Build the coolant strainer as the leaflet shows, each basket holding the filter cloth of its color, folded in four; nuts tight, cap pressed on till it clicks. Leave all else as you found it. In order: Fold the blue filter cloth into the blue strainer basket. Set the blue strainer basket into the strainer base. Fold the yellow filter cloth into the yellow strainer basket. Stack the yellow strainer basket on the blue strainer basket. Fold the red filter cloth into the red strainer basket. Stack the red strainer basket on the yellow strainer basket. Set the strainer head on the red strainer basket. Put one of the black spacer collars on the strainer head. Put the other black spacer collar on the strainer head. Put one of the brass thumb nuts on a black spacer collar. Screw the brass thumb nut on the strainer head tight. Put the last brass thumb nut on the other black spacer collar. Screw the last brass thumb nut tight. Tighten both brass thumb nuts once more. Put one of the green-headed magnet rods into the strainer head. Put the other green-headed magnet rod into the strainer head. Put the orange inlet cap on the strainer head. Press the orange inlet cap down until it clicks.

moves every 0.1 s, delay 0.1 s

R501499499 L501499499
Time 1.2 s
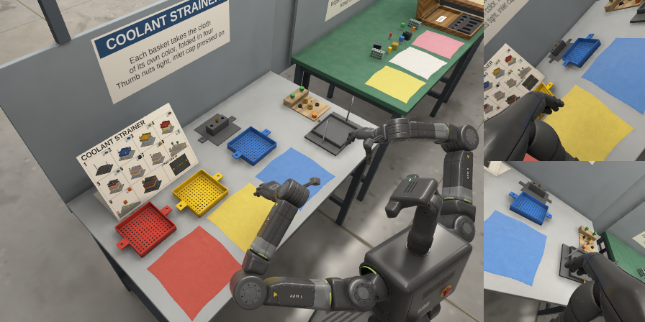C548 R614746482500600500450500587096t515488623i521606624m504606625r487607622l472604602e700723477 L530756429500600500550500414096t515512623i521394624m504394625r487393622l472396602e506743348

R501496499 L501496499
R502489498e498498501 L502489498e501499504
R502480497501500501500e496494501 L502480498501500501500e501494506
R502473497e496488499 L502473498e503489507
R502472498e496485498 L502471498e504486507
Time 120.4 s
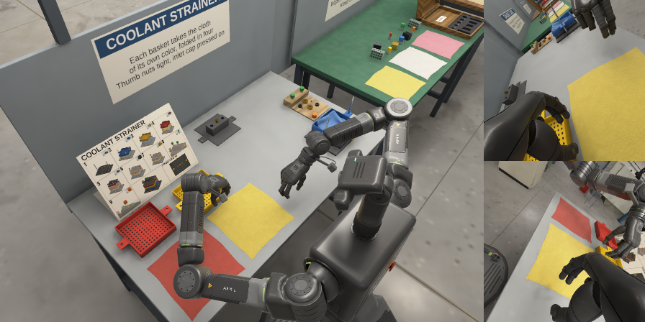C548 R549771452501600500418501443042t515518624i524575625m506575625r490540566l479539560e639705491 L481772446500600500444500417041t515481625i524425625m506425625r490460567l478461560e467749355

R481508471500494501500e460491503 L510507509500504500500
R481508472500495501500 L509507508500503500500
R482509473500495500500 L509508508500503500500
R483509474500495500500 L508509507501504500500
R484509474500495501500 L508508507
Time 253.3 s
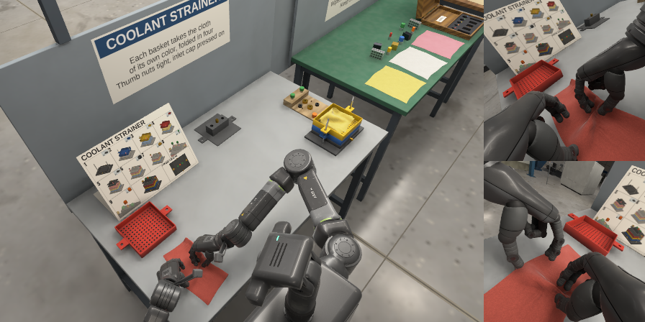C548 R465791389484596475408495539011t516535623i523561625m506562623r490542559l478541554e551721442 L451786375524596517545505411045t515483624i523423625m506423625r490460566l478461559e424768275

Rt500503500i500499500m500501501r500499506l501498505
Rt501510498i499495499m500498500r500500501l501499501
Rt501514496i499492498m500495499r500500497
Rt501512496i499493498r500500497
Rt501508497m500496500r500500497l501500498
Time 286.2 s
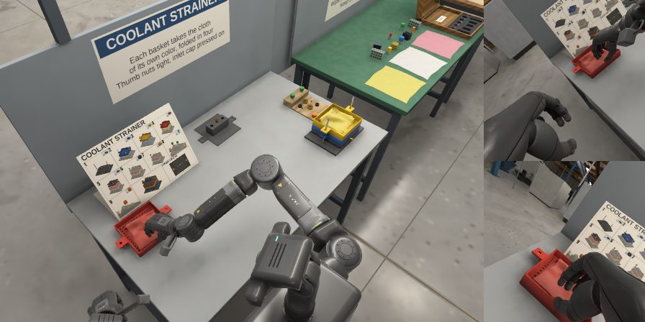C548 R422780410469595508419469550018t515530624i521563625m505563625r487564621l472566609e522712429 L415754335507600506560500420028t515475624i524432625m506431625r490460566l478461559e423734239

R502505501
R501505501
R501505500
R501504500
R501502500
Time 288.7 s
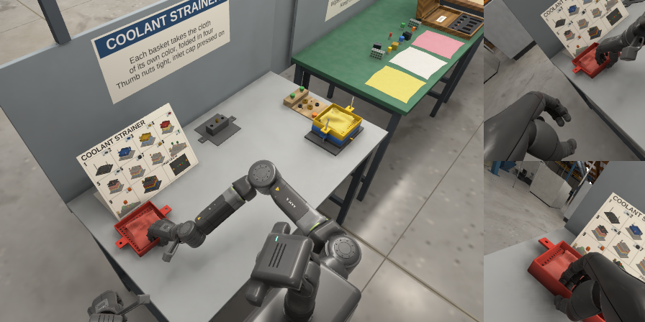C548 R423789410469595508419469550014t515533624i521562625m504562625r488562621l472564609e521718429 L415754335507600506560500420028t515475624i524432625m506431625r490460566l478461559e423734239

R501500500
hold
Rt500504500i500495500m500495500r500495500l500495500
hold
Rt500504500i500495500m500494500r500495500l501495500
Rt500504500i500494500m500494500r500495500l501494500
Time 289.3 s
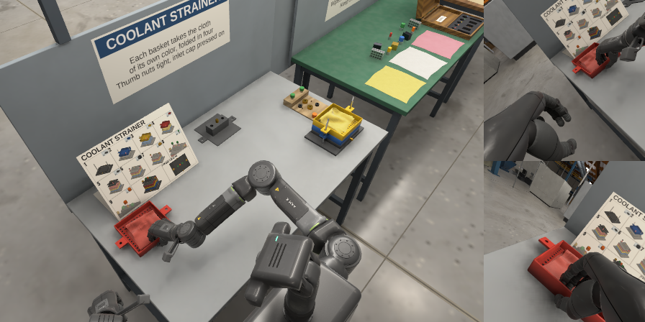C548 R423790410469595508419469550007t515536624i521558626m504557626r488558621l472560609e521719429 L415754335507600506560500420028t515475624i524432625m506431625r490460566l478461559e423734239

Rt500504500i500494500m500494500r500495500
Rt500504500i500499499m500494499r500495500l500495500
Rt500499500m500494500r500495500l500495500
Rt501511496i499490497m501497498r500494500l500494500
Rt504532485i498479492m501491495
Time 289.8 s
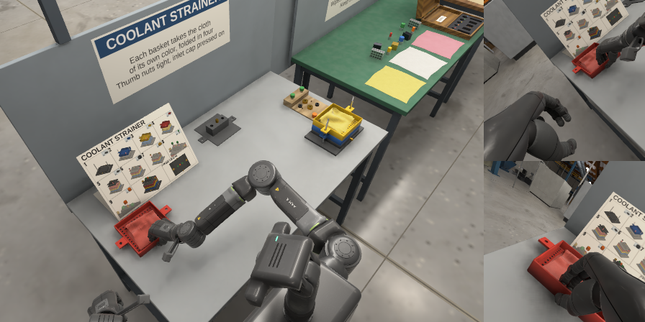C548 R422790410469595508419469550002t515537625i522556625m503551626r487551622l472552609e521719429 L415754335507600506560500420028t515475624i524432625m506431625r490460566l478461559e423734239

Rt507548469i497470485m502487491
Rt508550463i497467481m501485490
Rt508549463r502492496
Rm503485491
Rt508548464i497466481
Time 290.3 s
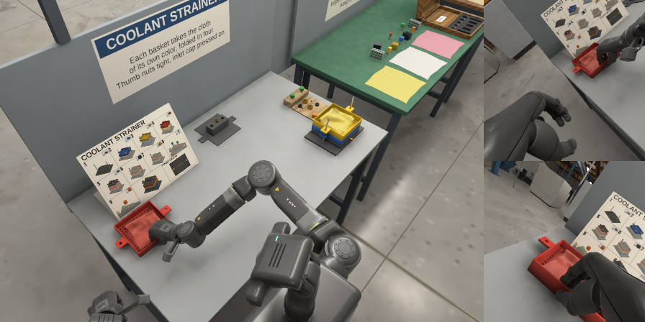C548 R423790410469595508419469550000t517541623i521555626m504551625r488548622l472549609e521719429 L415754335507600506560500420028t515475624i524432625m506431625r490460566l478461559e423734239

Rm501484490
hold
hold
R501496500
R501493500
R502489500
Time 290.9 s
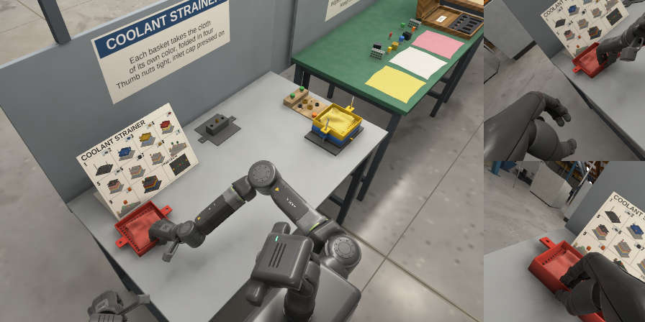C548 R423790410469595508419470550000t517541623i521555626m504550625r488547622l472549609e521719429 L415754335507600506560500420028t515475624i524432625m506431625r490460566l478461559e423734239

R502488500
R502487499
R503487499501500501500
R504486498502499502500
R504486499
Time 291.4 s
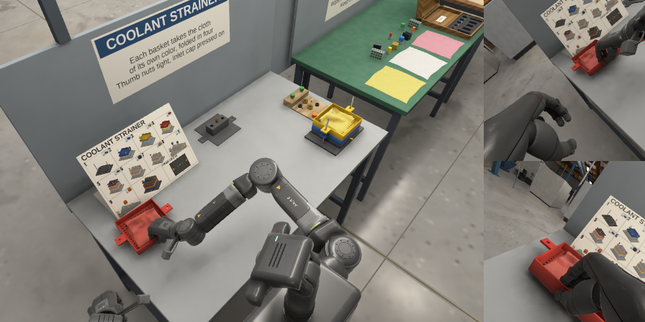C548 R423785410469595508419469550000t517541623i521555626m504550625r488546621l472549609e522716429 L415754335507600506560500420028t515475624i524432625m506431625r490460566l478461559e423734239

R505487498502498502500e503491501
R506487498502498502500
R507488497502498502500
R507488498502499502500
R508489498502499502500
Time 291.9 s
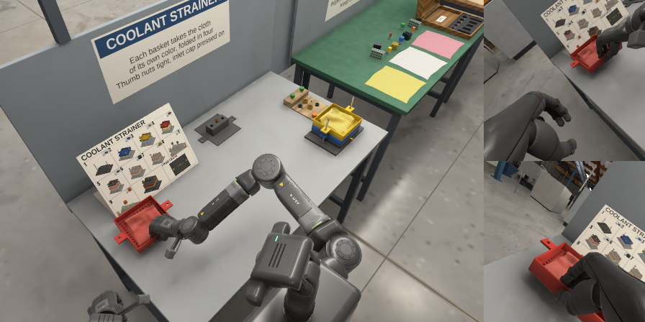C548 R425779409467594510418466547000t517541623i521555626m504550625r488546621l472549609e524712430 L415754335507600506560500420028t515475624i524432625m506431625r490460566l478461559e423734239

R507490498502499502500
R507491498
R506492499501499501500
R505494499501499501500
hold
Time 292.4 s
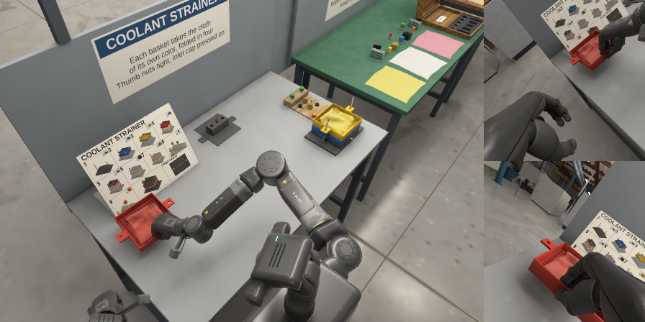C548 R428775408465593511418463545000t517541623i521555626m504550625r488546621l472549609e527710432 L415754335507600506560500420028t515475624i524432625m506431625r490460566l478461559e423734239

hold
hold
R509494501
R517490502e513491506
R522486503500500500500e517487507
R523487503499499500500e518489507
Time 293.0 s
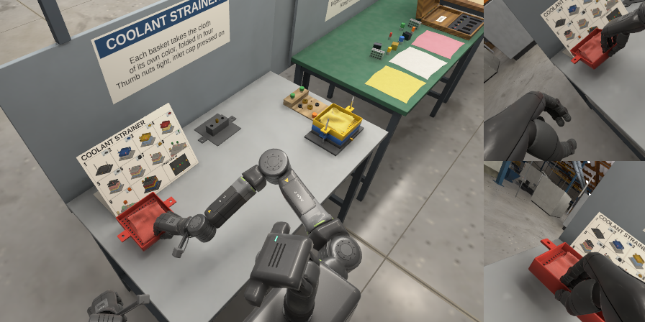C548 R430773408464593512418463544000t517541623i521555626m504550625r488546621l472549609e530709433 L415755335507600506560500420028t515475624i524432625m506431625r490460566l478461559e423734239

R522487503e520490508
R522488504
R522486504500500500500
R524486504
R524486504
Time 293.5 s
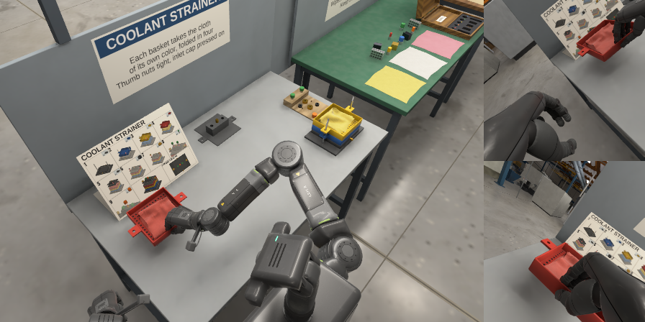C548 R441768410464593510418464544000t517541623i521555626m504550625r488546621l472549609e540704437 L415754335507600506560500420028t515475624i524432625m506431625r490460566l478461559e423734239

R525487505499499499500
R525487506e526488504
R526487506
R527486507
R528487508500500500500
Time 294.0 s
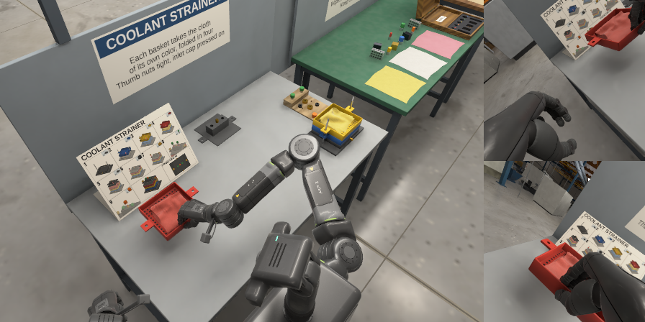C548 R453762412465593508417465544000t518541623i521555627m504550625r488546621l472549609e552699439 L415754335507600506560500420028t515475624i524432625m506431625r490460566l478461559e423734239

R529487509499499500500
R529487509
R530487510e537494499
R531488510500500499500e538496498
R532487511e541498496
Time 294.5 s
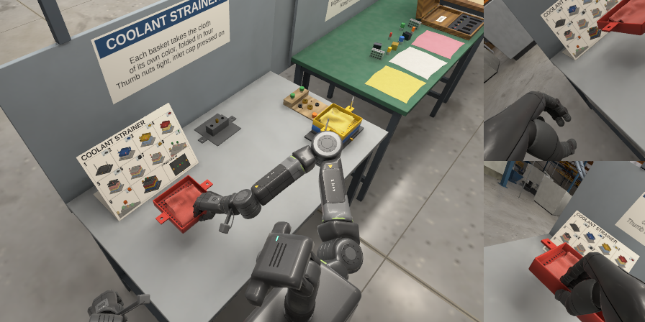C548 R467756416466594507417466543000t518541623i521555627m504550625r488546621l472549609e570698441 L415754335507600506560500420028t515475624i524432625m506431625r490460566l478461559e423734239

R532487512e544503496
R532486514e547505494
R534486515500499500500e547508490
R534488515e548514489
R534487515e547525489
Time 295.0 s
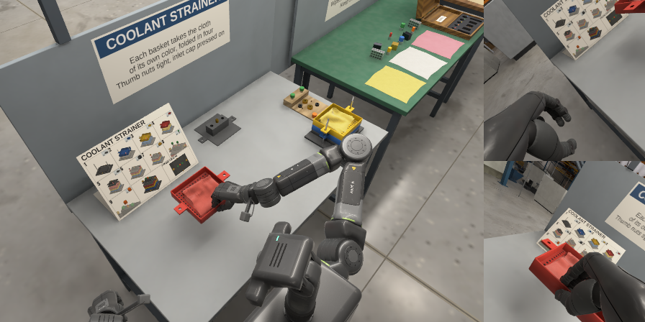C548 R482750422467594506416467543000t518541623i521555627m504550625r488546621l472549609e592699438 L415754335507600506560500420028t515475624i524432625m506431625r490460566l478461559e423734239

R534488515500500500500
R535489517500500499500
R536490517
R535491517
R535492516500499500500
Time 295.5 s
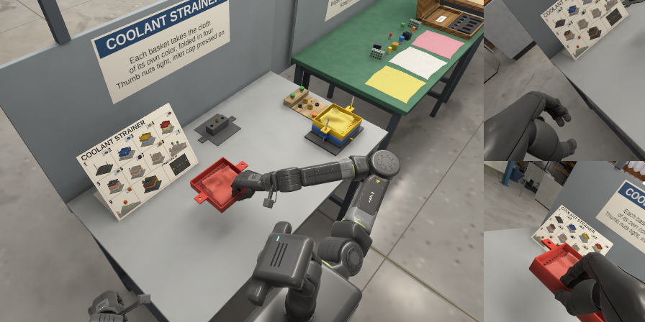C548 R500745430467594506415468543000t518541623i521555627m504550625r488546621l472549609e614712431 L415754335507600506560500420028t515475624i524432625m506431625r490460566l478461559e423734239

R535493516
R535494516
R534495515
R533495515e517532479
R534496515e514531479
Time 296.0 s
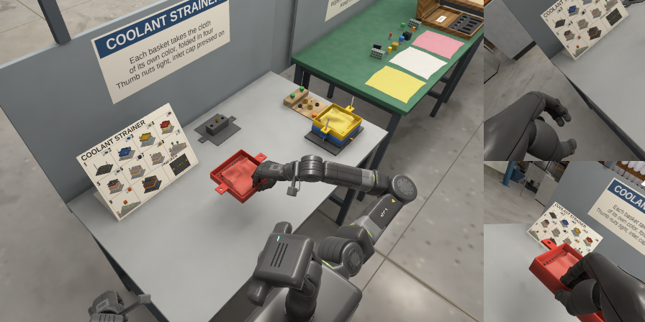C548 R517742437467594505415468542000t518541623i521555627m504550625r488546621l472549609e628729419 L416754335507600506560500420028t515475624i524432625m506431625r490460566l478461559e423734239

R533496515e510528481
R532497515e507523483
R532496515e506521484
R531498514e505518485
R530497514e503517487
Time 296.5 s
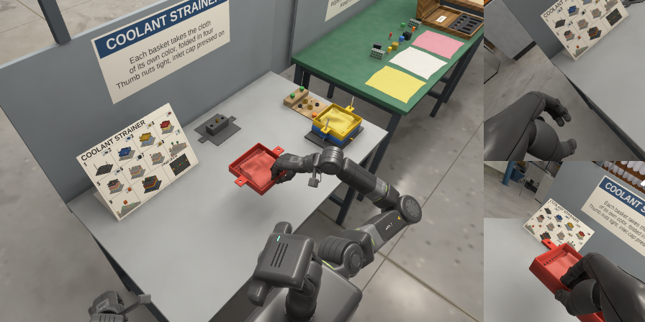C548 R534741445467594505415468542000t518541623i521555627m504550625r488546621l472549609e633743410 L416754335507600506560500420028t515475624i524432625m506431625r490460566l478461559e423734239

R529497513
R529498513
R528499512
R526499512
R525498512e500507495
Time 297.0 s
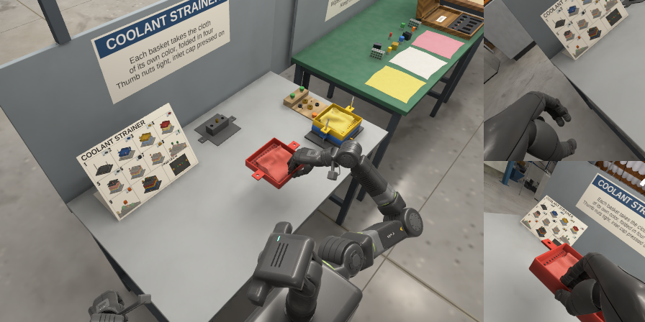C548 R549740451467594505415468542000t518541623i521555627m504550625r488546621l472549609e635750404 L416754335507600506560500420028t515475624i524432625m506431625r490460566l478461559e423734239

R524498511e499507496
R524499511e500507495
R523499510e500504496
R523499510e500503497
R522498510e500502498
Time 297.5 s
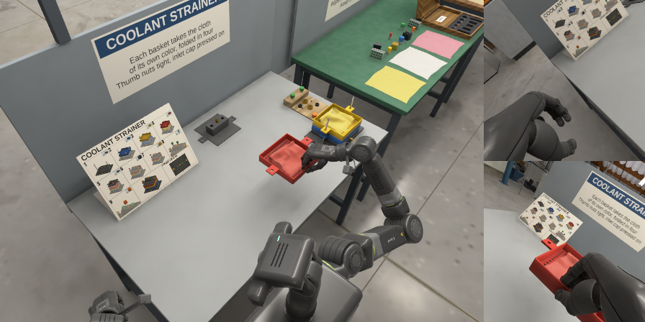C548 R562740456467594505415468542000t518541623i521555627m504550625r488546621l472549609e635753401 L416754335507600506560500420028t515475624i524432625m506431625r490460566l478461559e423734239

R521498510e500501499
R520499509e500501499
R520499509e500501499
R520499509
R519499508
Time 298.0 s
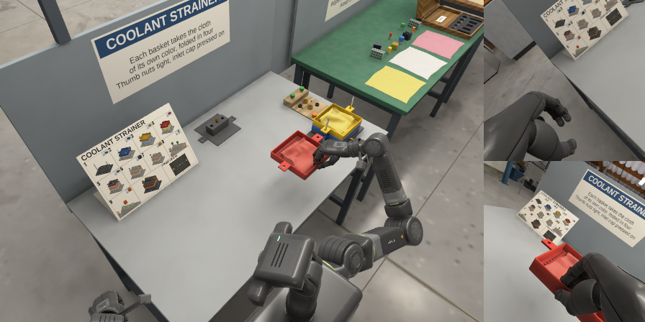C548 R573740461467594505415468542000t518541623i521555627m504550625r488546621l472549609e635754400 L416754335507600506560500420028t515475624i524432625m506431625r490460566l478461559e423734239

R512498505
hold
hold
R498499500
hold
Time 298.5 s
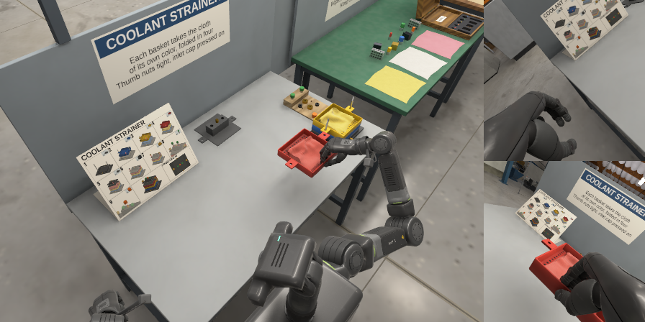C548 R578740463467594505415468542000t518541623i521555627m504550625r488546621l472549609e636753400 L416754335507600506560500420028t515475624i524432625m506431625r490460566l478461559e423734239

hold
hold
R497499500
R496499500
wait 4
B500499500
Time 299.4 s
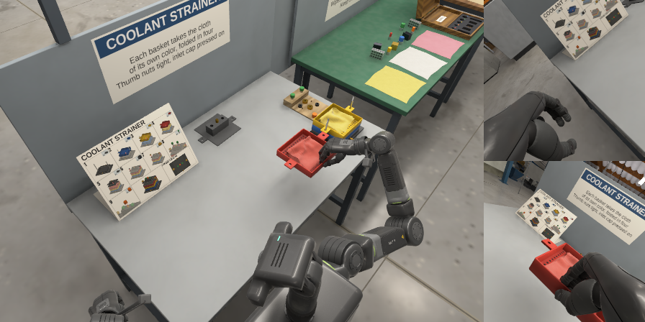C548 R578740463467594505415468542000t518541623i521555627m504550625r488546621l472549609e636753400 L416754335507600506560500420028t515475624i524432625m506431625r490460566l478461559e423734239

B500497500
L499500500 B501495500
B501494500
B502493500
B502492500
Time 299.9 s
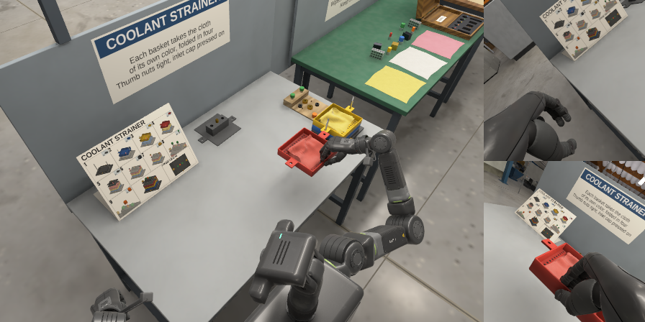C548 R579740465467594505415468542000t518541623i521555627m504550625r488546621l472549609e637753401 L417754337507600506560500420028t515475624i524432625m506431625r490460566l478461559e424734240

B502491500
B501490500
B502490501
B502490501
B502490500
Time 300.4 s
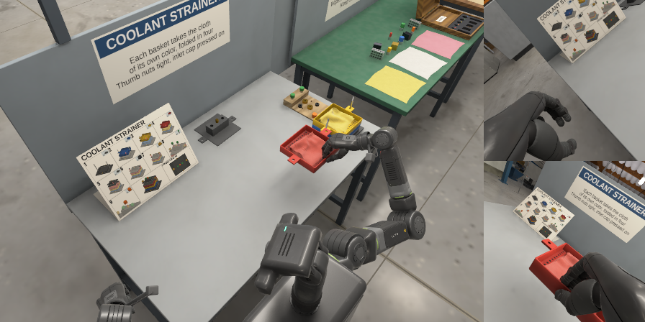C548 R581740469467594505415468542000t518541623i521555627m504550625r488546621l472549609e639753406 L420754341507600506560500420028t515475624i524432625m506431625r490460566l478461559e427734244

B501490500
B502491500
B502492500
B501493500
B501494500
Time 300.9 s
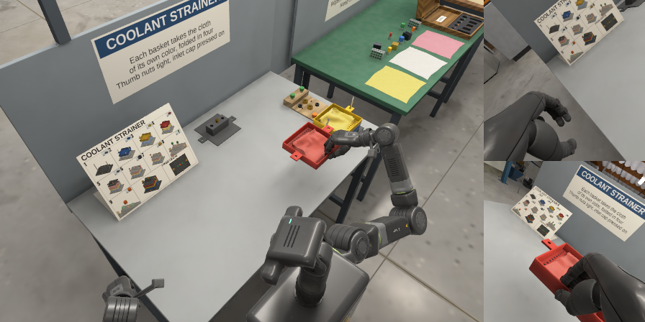C548 R584741474467594505415468542000t518541623i521555627m504550625r488546621l472549609e642753410 L422754345507600506560500420028t515475624i524432625m506431625r490460566l478461559e430734249

B501496500
hold
hold
B500499500
B500498500
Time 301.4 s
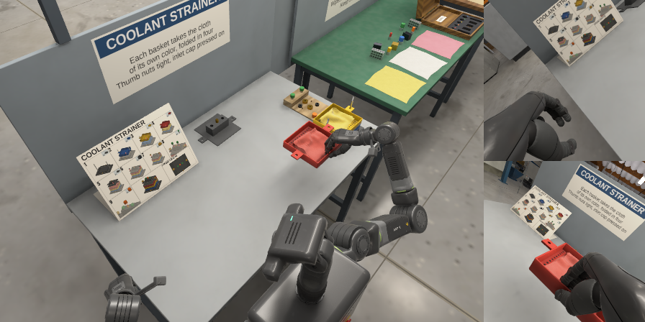C548 R585740475467594505415468542000t518541623i521555627m504550625r488546621l472549609e643753411 L423754347507600506560500420028t515475624i524432625m506431625r490460566l478461559e431734250

B500497500
B501495500
B501494500
B501493500
B501492500
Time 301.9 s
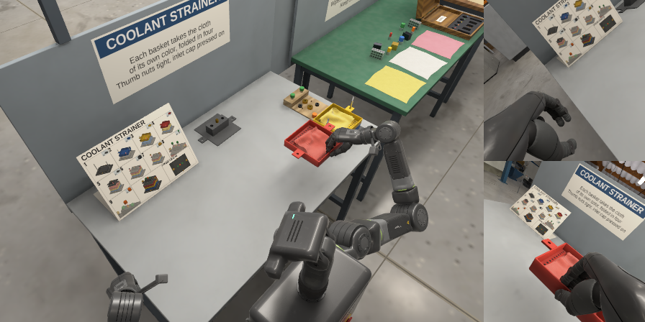C548 R586740477467594505415468542000t518541623i521555627m504550625r488546621l472549609e644753413 L424754348507600506560500420028t515475624i524432625m506431625r490460566l478461559e432734252

B502491501
B502491501
B502491500
B502490500
B502489500
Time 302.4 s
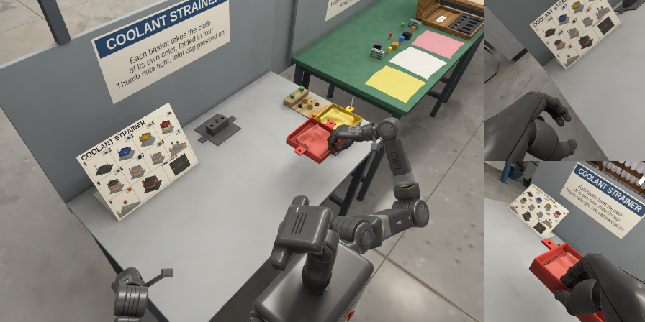C548 R588740481467594505415468542000t518541623i521555627m504550625r488546621l472549609e646753417 L427754352507600506560500420028t515475624i524432625m506431625r490460566l478461559e434734255

B502489500
B502489500
B502490500
B502490500
B502490500
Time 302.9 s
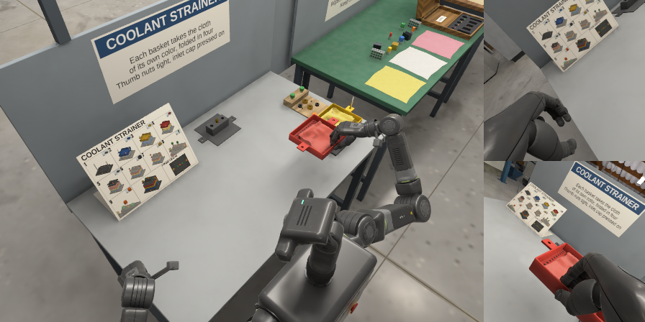C548 R592741486467594505415468542000t518541623i521555627m504550625r488546621l472549609e650753422 L430754357507600506560500420028t515475624i524432625m506431625r490460566l478461559e437734260

B501491501
B501492501
B501492500
B502493500
B501494500
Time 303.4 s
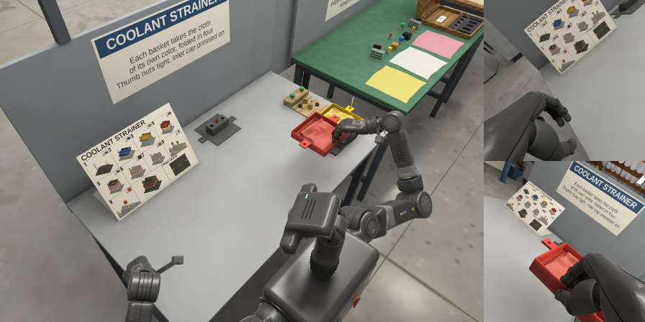C548 R594740489467594505415468542000t518541623i521555627m504550625r488546621l472549609e652753426 L433754361507600506560500420028t515475624i524432625m506431625r490460566l478461559e440734264

B501496500
B501497500
hold
B500499500
B500499500
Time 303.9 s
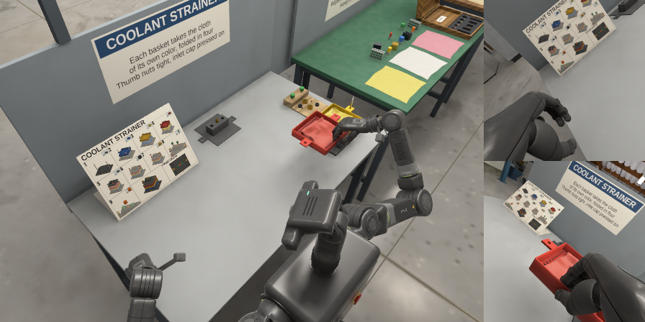C548 R595741491467594505415468542000t518541623i521555627m504550625r488546621l472549609e653753428 L434754362507600506560500420028t515475624i524432625m506431625r490460566l478461559e441734266

B500498500
B500496500
B501495500
B501494500
B502492500
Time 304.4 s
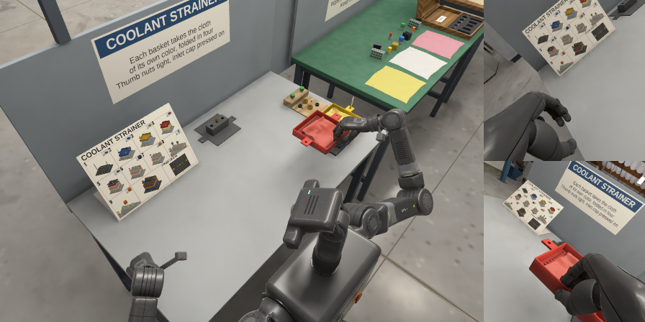C548 R596740492467594505415468542000t518541623i521555627m504550625r488546621l472549609e654753429 L435754364507600506560500420028t515475624i524432625m506431625r490460566l478461559e442734267

B502491500
B502491500
B501490500
B502489500
B502490501
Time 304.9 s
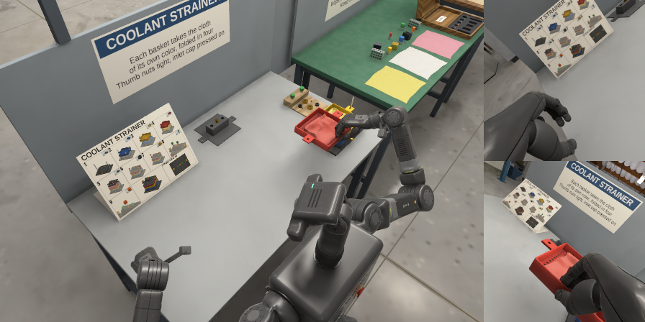C548 R598740496467594505415468542000t518541623i521555627m504550625r488546621l472549609e657753433 L437754368507600506560500420028t515475624i524432625m506431625r490460566l478461559e445734271

B502490501
B502490500
B502490500
B501491500
B501492500
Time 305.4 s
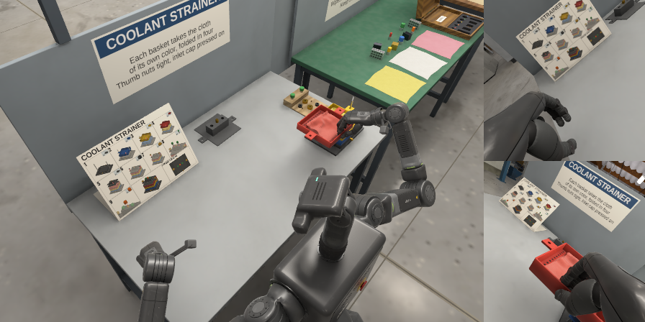C548 R601740501467594505415468542000t518541623i521555627m504550625r488546621l472549609e659753438 L440754372507600506560500420028t515475624i524432625m506431625r490460566l478461559e448734276

B501493500
B501495500
B501496500
B501497500
hold
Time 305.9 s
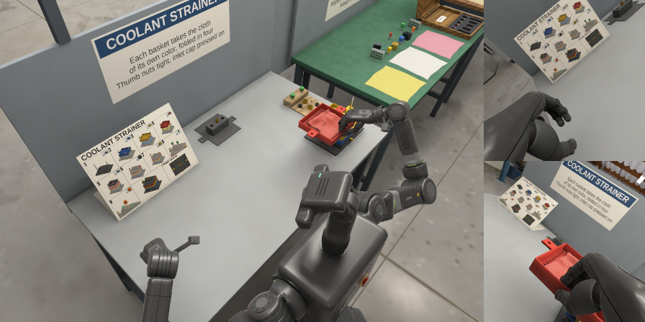C548 R603740504467594505415468542000t518541623i521555627m504550625r488546621l472549609e661753440 L442754375507600506560500420028t515475624i524432625m506431625r490460566l478461559e450734278

hold
B500498500
B500497500
B501495500
B501494500
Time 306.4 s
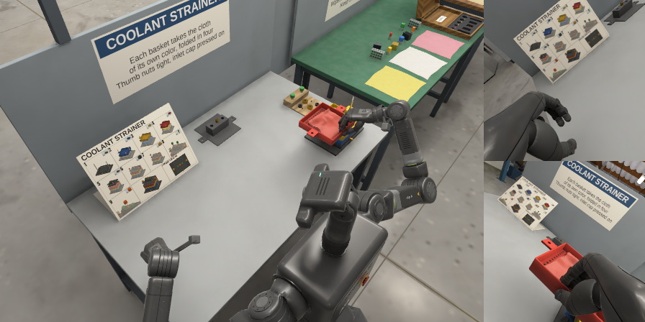C548 R603740504467594505415468542000t518541623i521555627m504550625r488546621l472549609e662753441 L442754375507600506560500420028t515475624i524432625m506431625r490460566l478461559e450734279

B502492500
B502491500
B502491500
B501491501
B502490501
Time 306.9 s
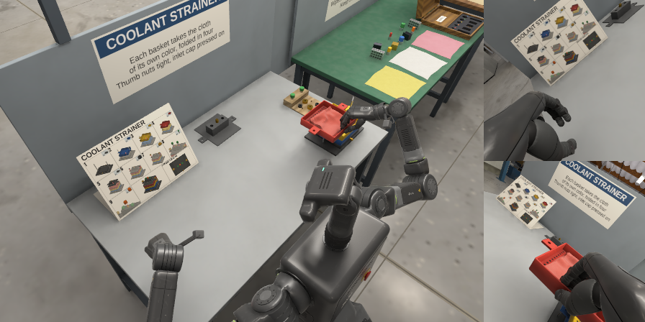C548 R606741508467594505415468542000t518541623i521555627m504550625r488546621l472549609e664753445 L445754379507600506560500420028t515475624i524432625m506431625r490460566l478461559e452734283

B502489500
B502489500
B502490500
B502491500
B501491500
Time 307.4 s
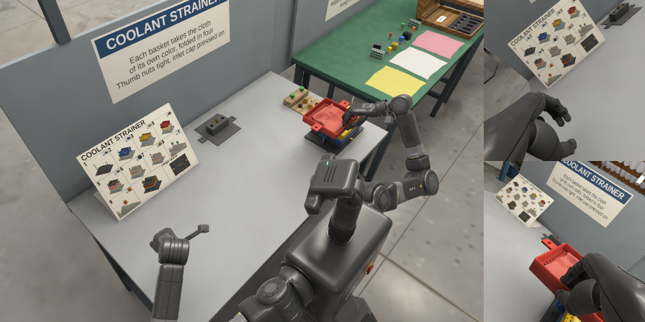C548 R609741513467594505415468542000t518541623i521555627m504550625r488546621l472549609e667753450 L448754384507600506560500420028t515475624i524432625m506431625r490460566l478461559e456734287

B501492500
B501493500
B501494500
B501496500
B501498500
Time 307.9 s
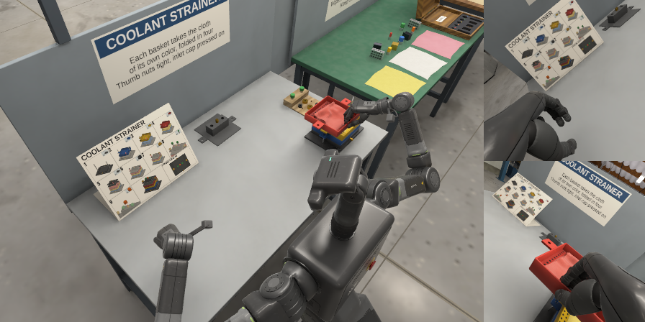C548 R611741516467594505415468542000t518541623i521555627m504550625r488546621l472549609e669753453 L450754387507600506560500420028t515475624i524432625m506431625r490460566l478461559e458734290

hold
B500499500
B500498500
B501496500
B501495501
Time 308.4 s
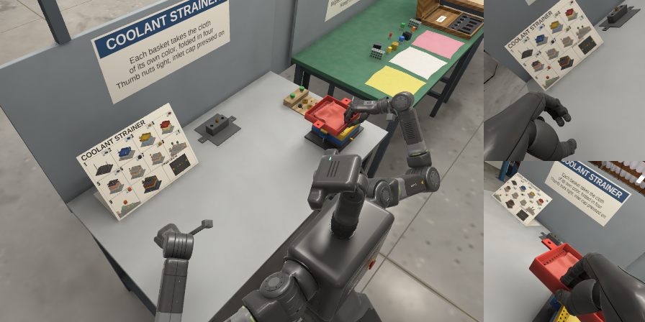C548 R611740517467594505415468542000t518541623i521555627m504550625r488546621l472549609e670753454 L450754387507600506560500420028t515475624i524432625m506431625r490460566l478461559e458734291

B501494501
B501492500
B502491500
B502491500
B502491500
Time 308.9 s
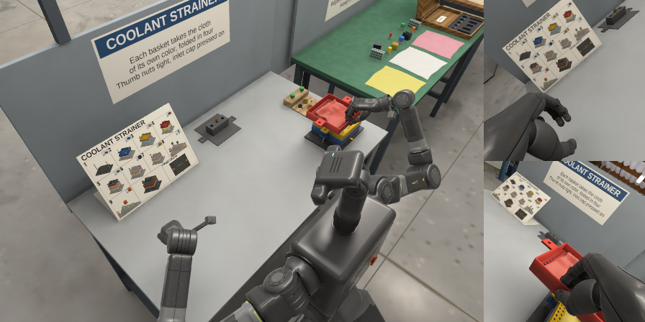C548 R613740520467594505415468541000t518541623i521555627m504550625r488546621l472549609e672753457 L452754391507600506560500420028t515475624i524432625m506431625r490460566l478461559e460734294

B502490500
B502489500
B502489500
B501490500
B501490501
